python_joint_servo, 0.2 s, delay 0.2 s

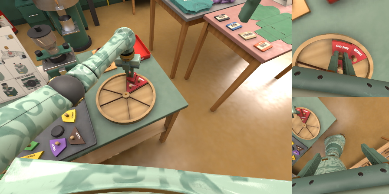R joints 135 46 -92 110 -103 132 -160, 362 -197 1285, 0 0 -100, 0 -100 0, 110. L joints 58 3 -41 49 70 -112 -120, 582 121 864, 1 -1 -100, -7 -100 1, 13. Torso joints 375. Base. Camera 122 5 1396, 53 4 -85, 8 -100 0
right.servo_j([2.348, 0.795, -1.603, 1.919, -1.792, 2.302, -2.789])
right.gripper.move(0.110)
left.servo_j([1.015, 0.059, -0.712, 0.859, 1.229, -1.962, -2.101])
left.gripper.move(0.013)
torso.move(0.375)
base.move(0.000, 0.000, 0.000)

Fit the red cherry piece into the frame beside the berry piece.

left.servo_j([1.016, 0.055, -0.715, 0.844, 1.219, -1.941, -2.115])
left.gripper.move(0.000)
